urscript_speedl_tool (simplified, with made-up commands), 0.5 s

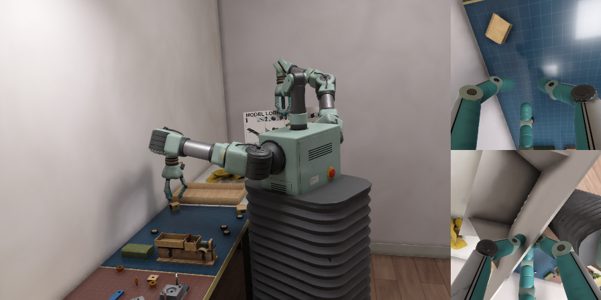R 279 311 2066, -3 97 -26, -10 -26 -96, 0, tips 0 -8 146, 5 5 146, -5 5 146. L -282 602 1734, -6 100 0, 99 6 9, 39, tips 0 28 146, 24 -14 146, -24 -14 146. Base. Camera 704, -2 23 97, 100 8 0

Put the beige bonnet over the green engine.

right: speedl(in_tool([0.000, 0.000, 0.000, 0.00, 0.00, 0.00]), a=5)
right: rq_move(206)
right: set_thumb([0.000, 0.000, 0.000])
right: set_index([0.000, 0.000, 0.000])
right: set_middle([0.000, 0.000, 0.000])
left: speedl(in_tool([0.142, 0.040, 0.079, 0.05, 0.02, -0.68]), a=5)
left: rq_move(184)
left: set_thumb([0.000, 0.000, 0.000])
left: set_index([0.000, 0.000, 0.000])
left: set_middle([0.000, 0.000, 0.000])
set_base([0.000, 0.000, 0.000])
